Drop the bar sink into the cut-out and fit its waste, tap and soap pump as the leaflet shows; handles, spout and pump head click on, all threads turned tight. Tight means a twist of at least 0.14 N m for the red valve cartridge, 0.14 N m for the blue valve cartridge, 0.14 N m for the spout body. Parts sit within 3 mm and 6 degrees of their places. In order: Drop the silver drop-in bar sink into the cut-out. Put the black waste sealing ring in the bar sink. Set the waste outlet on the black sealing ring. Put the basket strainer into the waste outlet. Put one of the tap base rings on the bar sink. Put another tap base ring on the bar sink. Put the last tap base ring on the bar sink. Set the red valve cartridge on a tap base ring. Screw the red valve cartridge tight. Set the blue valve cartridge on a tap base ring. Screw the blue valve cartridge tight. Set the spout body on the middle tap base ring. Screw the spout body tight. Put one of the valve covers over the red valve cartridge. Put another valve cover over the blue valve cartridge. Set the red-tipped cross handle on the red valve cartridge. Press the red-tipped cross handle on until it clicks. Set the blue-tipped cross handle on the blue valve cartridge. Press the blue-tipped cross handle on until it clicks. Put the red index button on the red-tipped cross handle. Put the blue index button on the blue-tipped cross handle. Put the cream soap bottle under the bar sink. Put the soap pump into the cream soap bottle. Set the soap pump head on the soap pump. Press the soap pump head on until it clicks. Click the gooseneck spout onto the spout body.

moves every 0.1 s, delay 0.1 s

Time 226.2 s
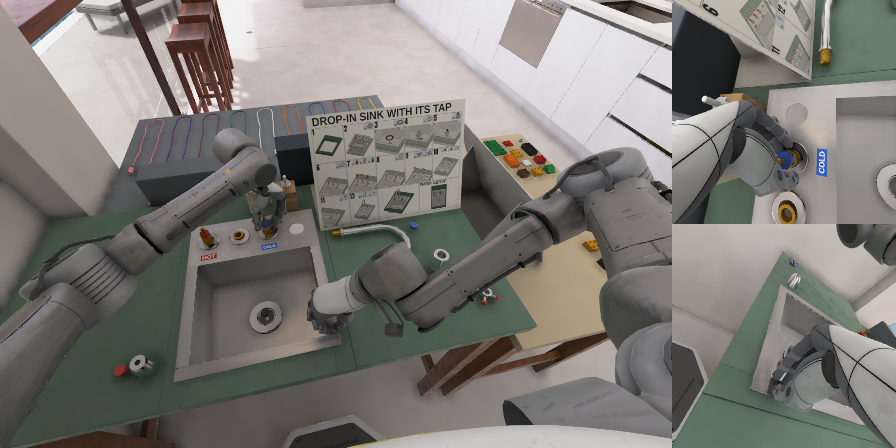C550 R498657310500600500400500500006t517539634i526561636m507561635r489544571e603578331 L454651376472591468441458431032t515474634i526426635m507425635r489457571e407600302 E488550

L500499499500507500500t501495500i500506500m500501500
Rt499497501 L500500497500516500500t500496498i500502499m500503498
L500500496500526500500t501488496i499503498m500506497r500500498
L500500496500539500500t502483494i498506497m500509496r500500497
L500500495500548500500t501484495r500500497
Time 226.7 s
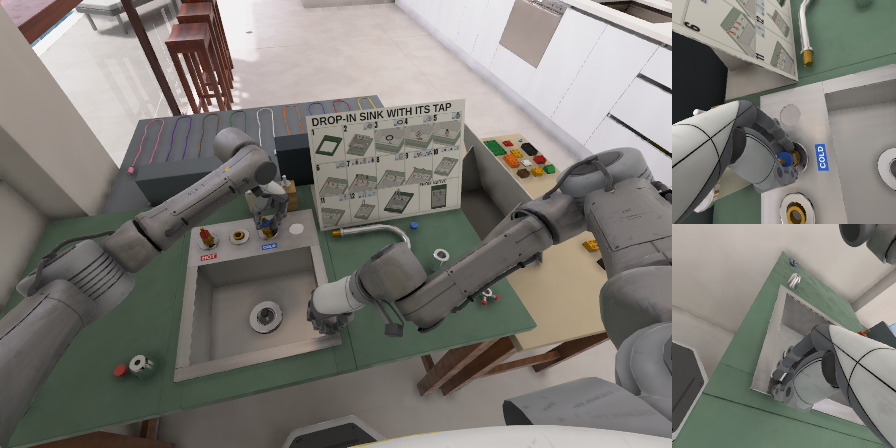C550 R498657310500600500400500500005t517540634i526561636m507561635r489544571e603578331 L454651376466591475427458446023t515468634i526431635m507428635r489456571e406598303 E488550

L500499495500552500500t501483495i499507498m500511496r500500497
L499499494499553501500t501482494i499508498m500512496r500500497
Rt499497501 L499499494499553501500t501481494r500500497
L498499495499553500500t501481494r500500497
L497499495500553500500t501481494r500499497
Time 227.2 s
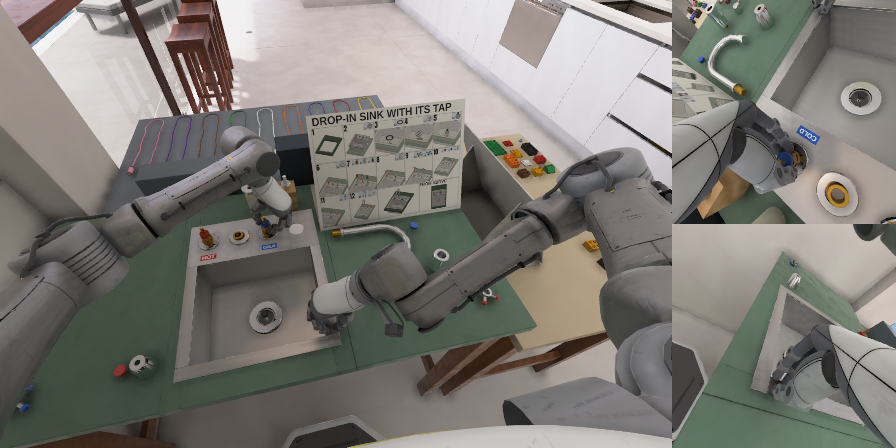C550 R498657310500600500400500500005t517540634i526561636m507561635r489544571e603578331 L454651376460591513414458527021t516468634i526432635m507428635r489456566e406591306 E488550

L496499496500553501500t501481494r500499497
Rt499498501 L495499496500553501500t501481494r500499497
L495499497500553501500t501481494r500499498
Rt499497502 L495499498500553501500t501481494
L495499499501551501500t501480494i499506498r500498499
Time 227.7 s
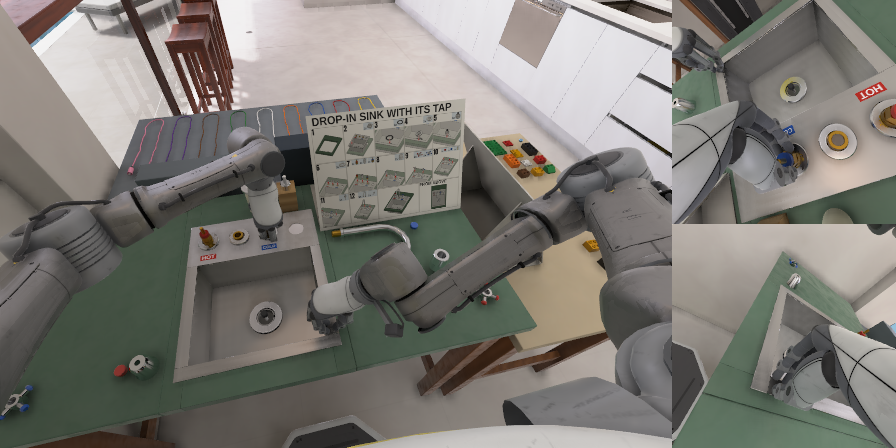C550 R498657310500600500400500500004t517541634i526561636m507561635r489544571e603578331 L453651375489591541474458587021t516468634i526433635m507429635r489455561e405585309 E488550

L496499500501542501500t501480494e497488503
L497499500501531501500t501480494
L498499499500517500500t501480494
Lt501480494
L500499499501501500500t501480493
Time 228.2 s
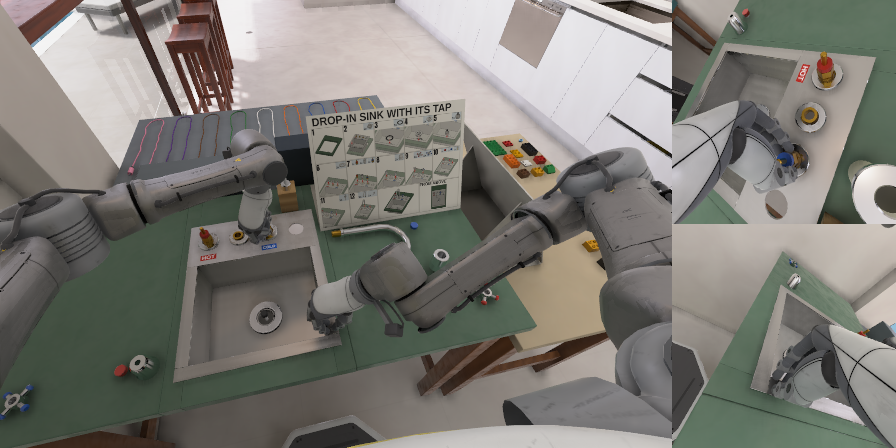C550 R498657310500600500400500500004t517541635i526561636m507561635r489544571e603578331 L453652376517591538534458584021t515468634i526433635m507429635r489453560e404580310 E488550

Rt499495500 Lt501480493
Lt501485496i499505499m500508497
L500499499501499500500t500495499i500502500m500503499
Rt499495501 L500499499501498500500t500501500i500499500m500499500
L500499499501495500500
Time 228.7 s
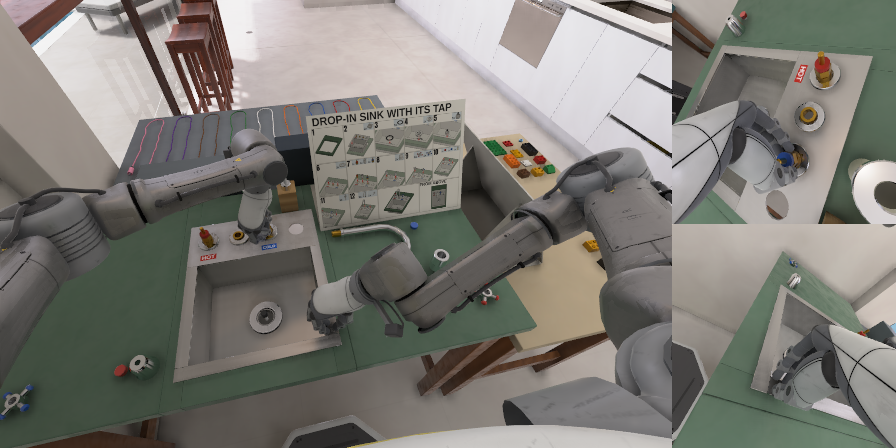C550 R498657310500600500400500500005t517540634i526561636m507561635r489544571e603578331 L453652376517591538535458584022t515469634i526433635m507429635r489453560e404580310 E488550

L500499498501490500500t500501500i500499500m500499500
L501499498501479500500i500499500m500498500
L503499498500469499500t500502500i500497500m500496500
L504499499500459499500t500503500i500495500
L504499499500452500500t499503500m500499500
